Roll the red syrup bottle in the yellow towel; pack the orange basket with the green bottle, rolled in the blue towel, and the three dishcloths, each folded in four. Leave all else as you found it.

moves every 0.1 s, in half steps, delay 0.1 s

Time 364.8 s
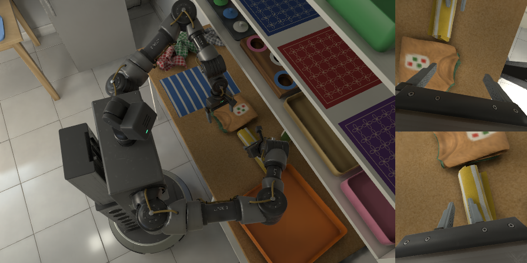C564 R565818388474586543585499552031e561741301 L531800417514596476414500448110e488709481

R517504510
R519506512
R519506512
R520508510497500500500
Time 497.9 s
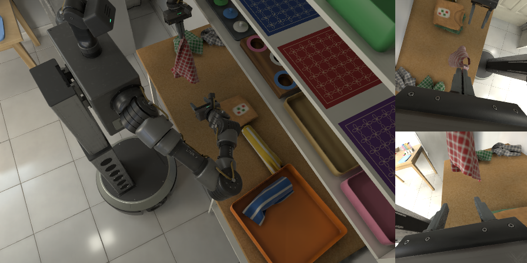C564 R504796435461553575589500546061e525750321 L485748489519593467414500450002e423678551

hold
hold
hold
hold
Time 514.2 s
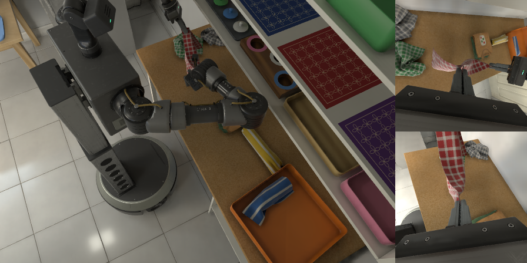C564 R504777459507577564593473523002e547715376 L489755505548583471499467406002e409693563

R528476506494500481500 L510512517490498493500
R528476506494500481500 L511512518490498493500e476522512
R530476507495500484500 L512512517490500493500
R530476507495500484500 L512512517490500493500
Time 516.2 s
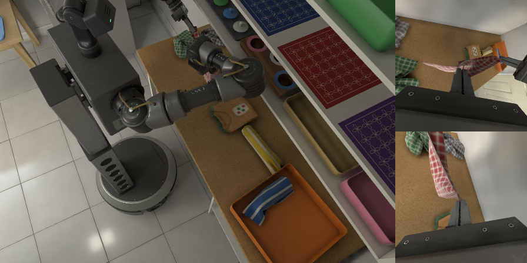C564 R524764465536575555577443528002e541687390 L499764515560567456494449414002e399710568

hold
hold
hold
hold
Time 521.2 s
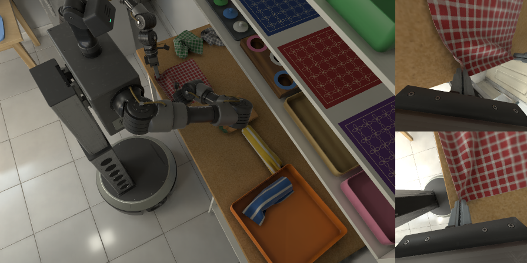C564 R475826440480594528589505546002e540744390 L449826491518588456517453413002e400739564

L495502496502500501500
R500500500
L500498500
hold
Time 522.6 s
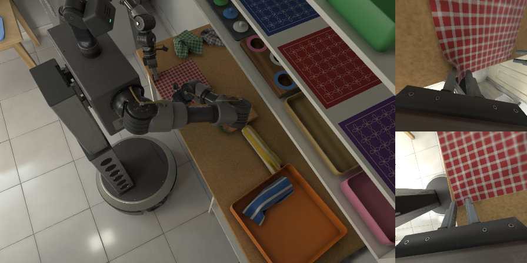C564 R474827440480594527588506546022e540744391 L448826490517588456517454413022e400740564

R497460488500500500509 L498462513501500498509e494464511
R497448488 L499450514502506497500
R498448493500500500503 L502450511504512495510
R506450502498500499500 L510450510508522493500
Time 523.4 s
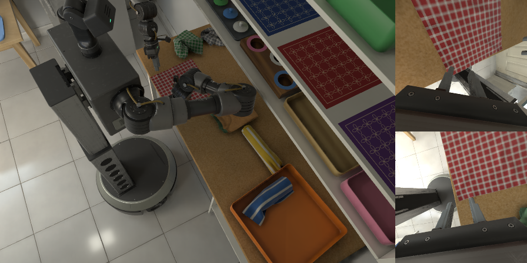C564 R477810440481595526589505546040e542729396 L452810495515591461492461408039e403726566

R534476525497500498500e503460502 L539476514512534487503
R534480528e503462502 L541480516512534487500
R533482530498500496504 L541482516512536487500
R532488527 L538486513514536488500
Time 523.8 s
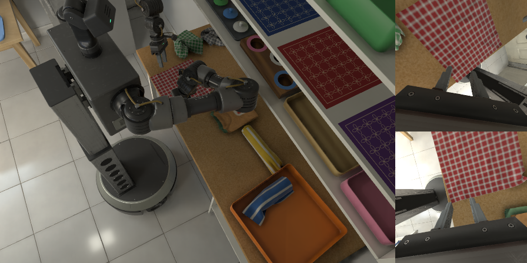C564 R483806446483595525589504546044e543721396 L460805498514593465467471410042e410720565

R529488524500500497500 L536488512514536488500e535476486
R528490523500500497500 L534492508513536490500e536476485
R528490523498500496500 L532492507512536491503
R526492525 L531492506512536491500
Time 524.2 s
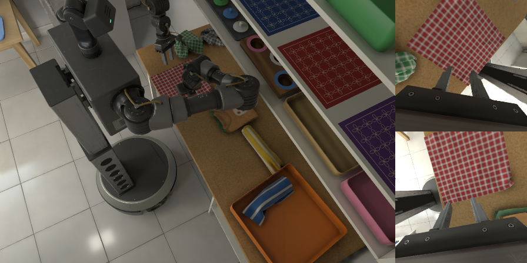C564 R489803451485596525589502546044e543717396 L467803500513594470443482420042e417716562

R526494525498500496500 L532492504512538491500
R526494525498502496500 L532494501512538491500
R526494525 L533496500512536491500
R525496524497500498500 L531496498512534491500
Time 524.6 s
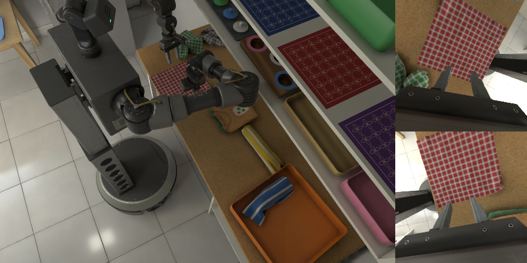C564 R494802456487596523589501545044e543715398 L473802500512596474423492437045e424712559

R522498521 L527498498510530493500
R515498516 L521498498506524495500
R512500511500500497500 L514500498505516496500
hold
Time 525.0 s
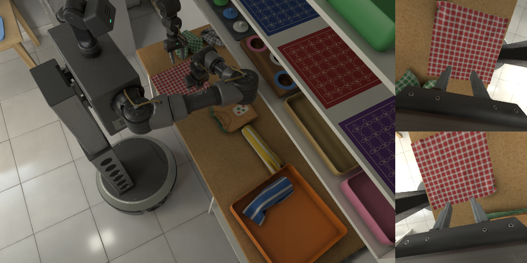C564 R499802460488597522589500546044e542714400 L479802500511597478412500453045e430710555

hold
R500500500 L501500498500500500500
hold
hold
R496508505 L494508501
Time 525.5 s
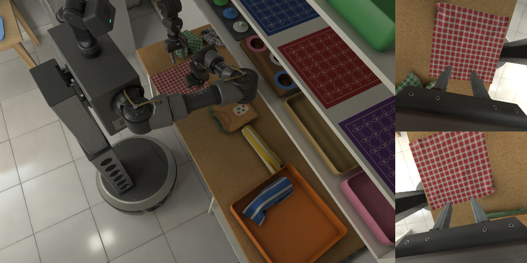C564 R499802460489597521589500546044e542714400 L479802500511597478411500454045e431710554

R491520508 L488518499e498504503
R488532513498498499500 L483534500502498501500e500514503
R486542515498496499500 L483544500502496501497
R485554516498496499500 L482554501502494501500
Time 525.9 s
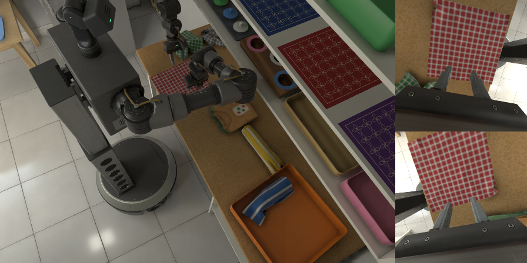C564 R498805462489597521589500546044e541716403 L478805500511597479411500454045e431712554

R486560515498494499500e484542528 L482558501502494501500
R489562512498494499500e484542525 L484562501504494501500
R490562507498496499500e486544519 L488564499
R495558504498498499500e489542512 L496560499502496501500
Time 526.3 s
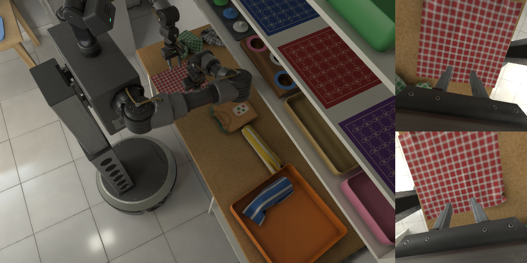C564 R495818465489598519587500550044e538727409 L474818500511598481413500450042e431723554

R499550502e491536506 L498550499
R500540500e493528502 L500538500
R498530499 L500528500
L499516502
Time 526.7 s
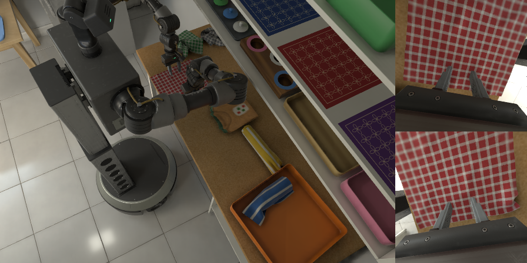C564 R494828465489598518586500550044e536733410 L474828500510598482414500449042e431729553

R501504498
L500500500
R500500500
hold
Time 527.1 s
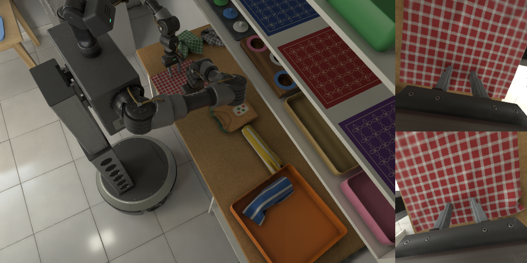C564 R494829465489598518586500550044e536733410 L473829500511598482414500449042e431729553

hold
R500500500
L500502500
R500502500 L501504498
L500506497
R500502500500498500491 L500506497500500500493
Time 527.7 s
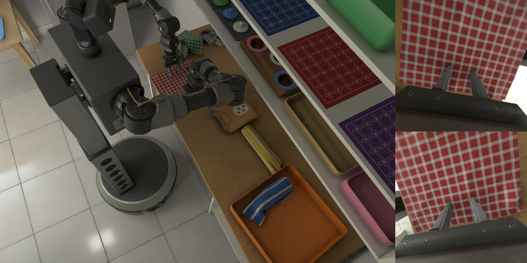C564 R494830465489598518586500550044e536734410 L474830500511598482414500449042e432730552

hold
R500502500 L498504499500500500500
L500504500
R500504500500500500493 L500506500500500500493
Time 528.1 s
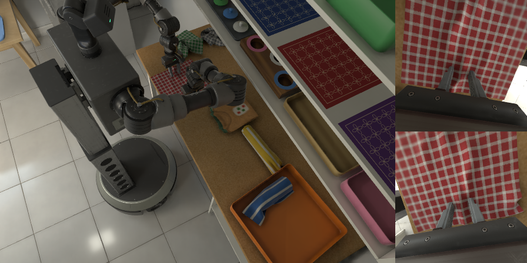C564 R494830465489598518586500551035e536734410 L474830500511598482414500449035e432730552

hold
R500502500 L498506499500500500497
hold
L500504500
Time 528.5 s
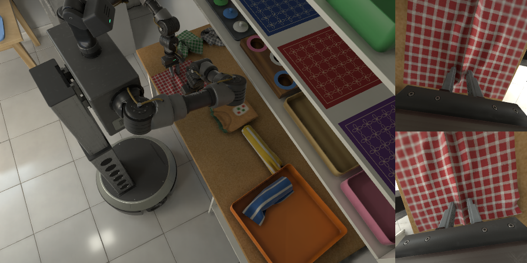C564 R494830465489598518586500551028e536734410 L474830500511598482414501449026e432730552

R500504500 L500506500
hold
R500502500
L500504500499500502503
L500506500
R500504500 L500506500500500500500
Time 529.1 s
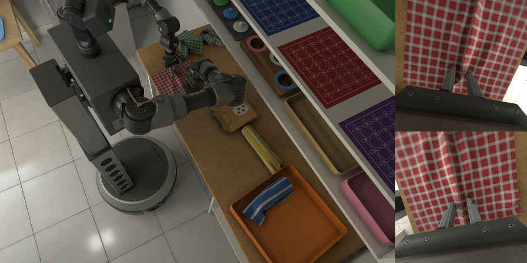C564 R494830465489598518586500551028e536734410 L474830500511598482414500449028e432730552

hold
L500506500500500500497
R500502500
hold
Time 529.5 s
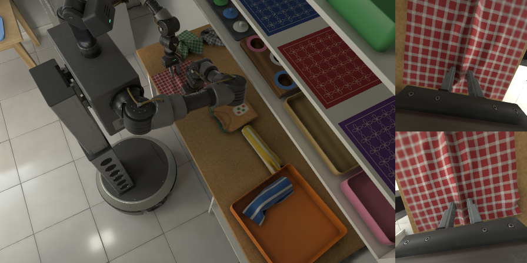C564 R494830465489598518586500551028e536734410 L474830500511598482414500449027e432730552

hold
R500504500 L500504500
hold
L500506500
R500502500 L500506500500500500503
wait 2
R500504500 L500504500500500500497
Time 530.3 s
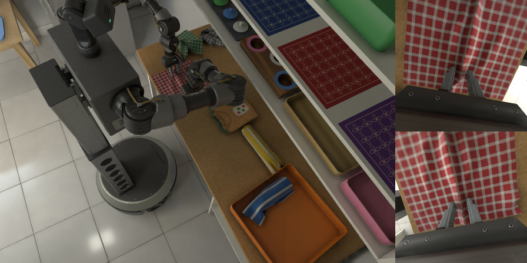C564 R494830465489598518586500551028e536734410 L474830500511598482414500449028e432730552

hold
L500506500
R500502500
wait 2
R500504500
L497506500500500500503
hold
R500502500
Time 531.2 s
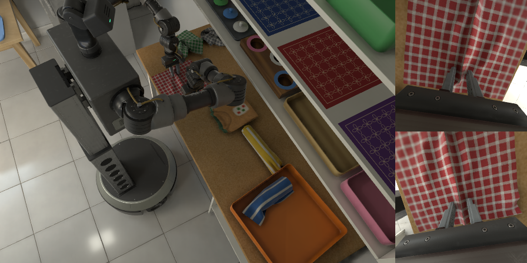C564 R494830465489598518586500551028e536734410 L474830500511598482414501449026e432730552

hold
L500506500499500502497
R500504500
hold
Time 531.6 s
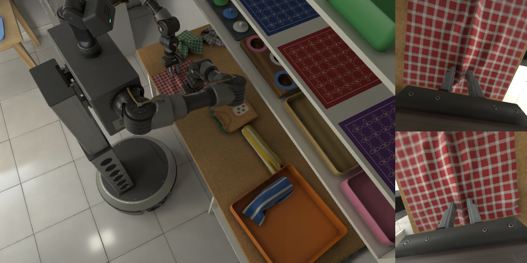C564 R494830465489598518586500551028e536734410 L474830500511598482414500449028e432730552

R500502500 L500506500500500500490
hold
L497506500500500500510
R500504500
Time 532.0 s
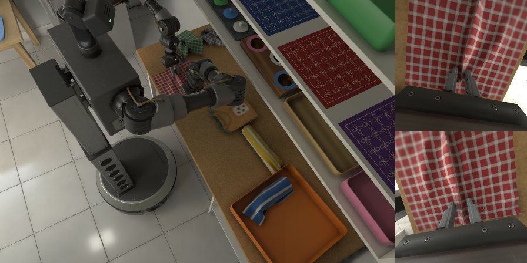C564 R494830465489598518586500551028e536734410 L474830500511598482414500449018e432730552

hold
R500502500
hold
hold
R500504500
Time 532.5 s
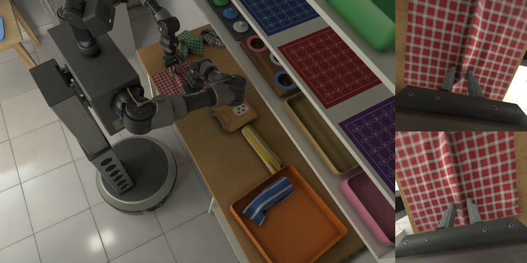C564 R494830465489598518586500551028e536734410 L474830500511598482414500449028e431730552

hold
R500502500
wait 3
R500504500500500500493 L498506499500500500493
hold
R500502500500500500493
L500506500499500502497
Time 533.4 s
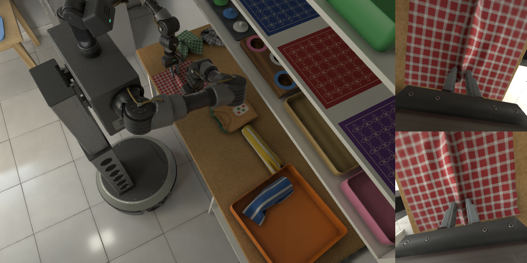C564 R494830465489598518586500551021e536734410 L473830500511598482414501449021e431730552

R502504501499500502497
hold
R500502500
hold
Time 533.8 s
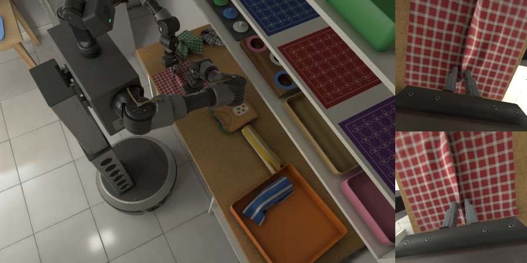C564 R494830465489598518586500551018e536734410 L474830500511598482414500449018e431730552

R500504500500500500495 L499506502500500500495
hold
R500502500500500500493 L499506502502500501493
R500502500500500500493 L499506502502500501493
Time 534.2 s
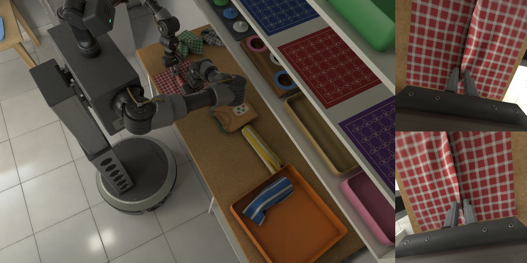C564 R494830465489598518586500551003e536734410 L474830500511598482414500449003e431730552

R502502501500502500495 L500506500500500500495
R502504501
R502504501500500500500
R502502501
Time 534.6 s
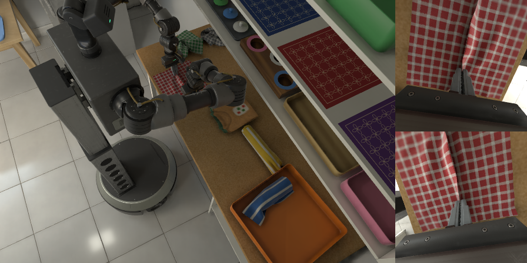C564 R494830465489598518586500551002e536734410 L474830500511598482414500449002e431730552

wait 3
R502504501
hold
hold
R503496502501500498500 L500500503
R505490504502500497500 L502492504501500498500
R506480505502500494500 L505482506502500497500
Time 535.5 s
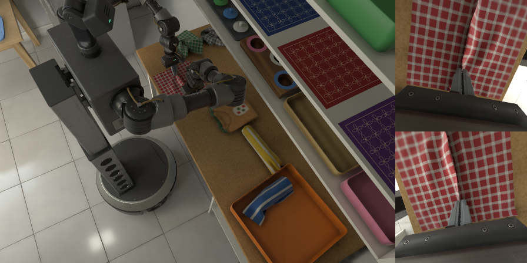C564 R494829465490598519586499551002e536734410 L474830500511598482414500449002e431730553

R508472503502500494500 L508470506504500495500
R511464506503500492500 L510464507505500494500
R517462508504500491500 L513462510506500492500
R520462510504500491500 L517464510506500492500
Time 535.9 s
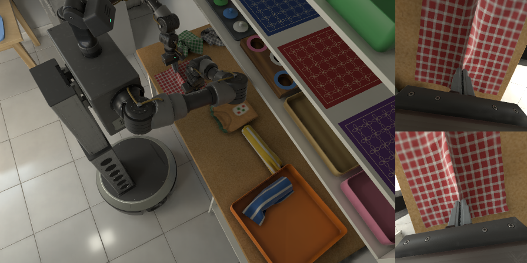C564 R496824466493598520586495551002e537730410 L475825501514598484414504449002e431727553

R522462511506500492500 L520464513506500492500
R522464514506500492500 L522464514504500491500
R525464514506500489500 L525462514506500489500
R524466515506500489500 L525464514507500490500
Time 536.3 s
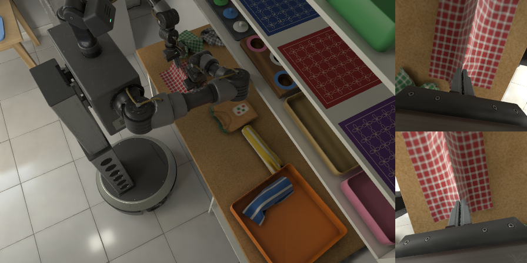C564 R501816469500597524585487550002e538723410 L480816504521597488415512449002e430720555

R525466516506500489500e502466504 L526466515507500490500
R526468515504500491500 L528468516504500491500
R528466516506500489500 L530468517506500489500e500472500
R530466520507500488500 L531468518507500488500
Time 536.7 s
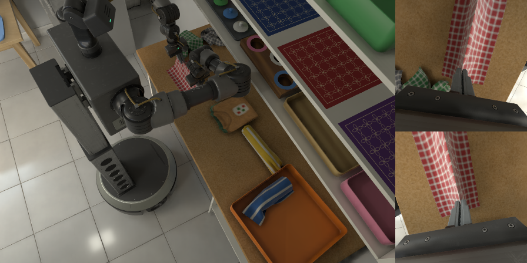C564 R505810471506596527584481550002e538718410 L484810507526596492416519450002e430717555

R534466521507500488500 L533466520507500488500
R537468520507500488500 L536466522507500488500
R537468520508500489500 L536470522508500489500
R533474520508500489500 L536476519507500488500
